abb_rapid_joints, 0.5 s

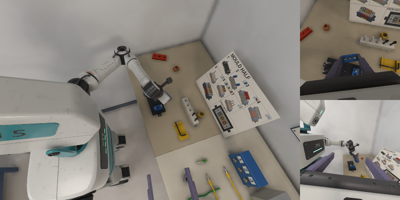R joints 27 35 16 116 -56 90 -28, 365 -165 1208, 3 100 -7, 100 -4 -8, 128. L joints 75 47 -71 123 -124 107 95, 482 241 983, 42 23 -87, 49 -87 0, 58. Torso joints 374. Base. Camera 300 -126 1780, 9 41 -91, 98 -19 1
T_ROB_R: MoveAbsJ [26.8,34.9,16.3,116.1,-55.8,89.7,-28.0], vmax, fine, tool0;
T_ROB_R: g_MoveTo 128.0;
T_ROB_L: MoveAbsJ [75.0,47.2,-70.6,122.6,-123.8,106.7,94.7], vmax, fine, tool0;
T_ROB_L: g_MoveTo 57.7;
Set_torso [374.1];
Set_base [0.0,0.0,0.0];

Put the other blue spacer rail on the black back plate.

T_ROB_R: MoveAbsJ [26.2,34.7,16.5,116.1,-55.9,89.9,-28.4], vmax, fine, tool0;
T_ROB_L: MoveAbsJ [86.7,47.1,-83.6,121.0,-115.2,110.2,118.4], vmax, fine, tool0;
T_ROB_L: g_MoveTo 45.1;
Set_torso [377.4];
